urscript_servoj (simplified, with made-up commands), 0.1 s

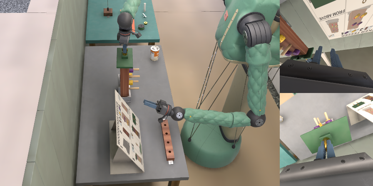R joints 96 16 -96 89 95 -85 -96, 787 115 382, 0 1 -100, 20 98 0, 6. L joints -15 19 5 114 -17 12 7, 673 371 192, 93 -18 33, -1 87 50, 27. Torso joints 851. Camera 856 1574 1527, -8 -69 -72, -100 8 4
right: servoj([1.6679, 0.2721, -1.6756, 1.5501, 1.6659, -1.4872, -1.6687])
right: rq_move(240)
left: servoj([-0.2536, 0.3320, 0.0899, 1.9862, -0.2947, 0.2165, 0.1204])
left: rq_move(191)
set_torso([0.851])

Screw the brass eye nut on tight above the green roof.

right: servoj([1.6816, 0.2702, -1.6925, 1.5489, 1.6781, -1.4746, -1.2171])
right: rq_move(254)
